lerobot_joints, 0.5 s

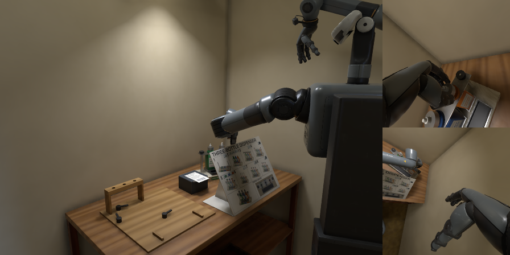R joints 143 30 -81 62 -69 105 -149, 385 117 691, -6 -39 -92, 89 39 -23, 96, tips 17 -13 122, 29 106 123, 6 107 125, -18 107 121. L joints 18 63 -22 88 48 -54 28, 619 482 182, -1 2 -100, -99 -16 1, 27, tips 17 -24 123, 25 -68 124, 6 -68 124, -13 -41 58. Torso joints 790. Base. Camera -967 268 653, 93 29 -23, 29 -96 -1
{"right_j1.pos": 143.0, "right_j2.pos": 30.2, "right_j3.pos": -80.6, "right_j4.pos": 62.1, "right_j5.pos": -69.0, "right_j6.pos": 104.5, "right_j7.pos": -148.9, "right_grip.pos": 100, "right_thumb_x.pos": 16.8, "right_thumb_y.pos": -12.8, "right_thumb_z.pos": 121.9, "right_index_x.pos": 29.1, "right_index_y.pos": 106.0, "right_index_z.pos": 123.5, "right_middle_x.pos": 5.6, "right_middle_y.pos": 107.0, "right_middle_z.pos": 124.6, "right_ring_x.pos": -18.0, "right_ring_y.pos": 106.8, "right_ring_z.pos": 121.1, "left_j1.pos": 17.8, "left_j2.pos": 63.2, "left_j3.pos": -21.7, "left_j4.pos": 88.0, "left_j5.pos": 47.8, "left_j6.pos": -53.7, "left_j7.pos": 28.2, "left_grip.pos": 28, "left_thumb_x.pos": 17.4, "left_thumb_y.pos": -24.1, "left_thumb_z.pos": 123.2, "left_index_x.pos": 25.5, "left_index_y.pos": -68.3, "left_index_z.pos": 124.2, "left_middle_x.pos": 5.6, "left_middle_y.pos": -67.6, "left_middle_z.pos": 124.2, "left_ring_x.pos": -13.4, "left_ring_y.pos": -41.1, "left_ring_z.pos": 57.7, "t1.pos": 790.4, "forward.pos": 0.0, "left.pos": 0.0, "turn_left.pos": 0.0}

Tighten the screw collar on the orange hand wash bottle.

{"right_j1.pos": 142.9, "right_j2.pos": 30.0, "right_j3.pos": -80.7, "right_j4.pos": 61.7, "right_j5.pos": -69.0, "right_j6.pos": 104.5, "right_j7.pos": -149.1, "right_grip.pos": 100, "right_thumb_x.pos": 16.8, "right_thumb_y.pos": -12.7, "right_thumb_z.pos": 121.9, "right_index_x.pos": 29.1, "right_index_y.pos": 105.9, "right_index_z.pos": 123.5, "right_middle_x.pos": 5.6, "right_middle_y.pos": 107.0, "right_middle_z.pos": 124.6, "right_ring_x.pos": -18.0, "right_ring_y.pos": 106.8, "right_ring_z.pos": 121.1, "left_j1.pos": 30.0, "left_j2.pos": 62.1, "left_j3.pos": -21.4, "left_j4.pos": 67.7, "left_j5.pos": 89.6, "left_j6.pos": -62.1, "left_j7.pos": -43.7, "left_grip.pos": 13, "left_thumb_x.pos": 19.0, "left_thumb_y.pos": -42.9, "left_thumb_z.pos": 118.2, "left_index_x.pos": 25.4, "left_index_y.pos": -61.9, "left_index_z.pos": 123.0, "left_middle_x.pos": 5.6, "left_middle_y.pos": -60.6, "left_middle_z.pos": 122.1, "left_ring_x.pos": -13.3, "left_ring_y.pos": -41.3, "left_ring_z.pos": 57.5, "t1.pos": 790.2, "forward.pos": 0.0, "left.pos": 0.0, "turn_left.pos": 0.0}
